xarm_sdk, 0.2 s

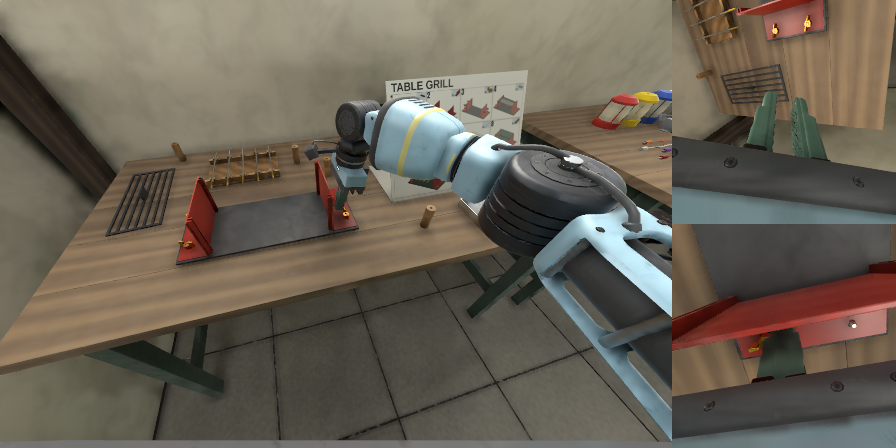R 646 -8 41, -5 17 -98, 96 27 0, 0. L 437 390 315, 46 1 -89, -87 17 -45, 16. Base. Head 0 47. Camera 215 1 424, 69 0 -73, 0 -100 0
right.set_servo_cartesian([645.5, -7.8, 41.3, 179.9, -10.5, 105.6])
right.set_gripper_position(0)
left.set_servo_cartesian([436.9, 390.0, 315.2, -152.8, 4.9, -98.8])
left.set_gripper_position(125)
base.move(0.0, 0.0, 0.0)
head.move(0.0, 46.6)

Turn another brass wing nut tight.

right.set_servo_cartesian([651.5, -35.8, 41.3, 179.8, -10.3, 105.4])
left.set_servo_cartesian([436.9, 389.2, 315.5, -152.8, 5.0, -98.8])
head.move(-0.1, 46.5)
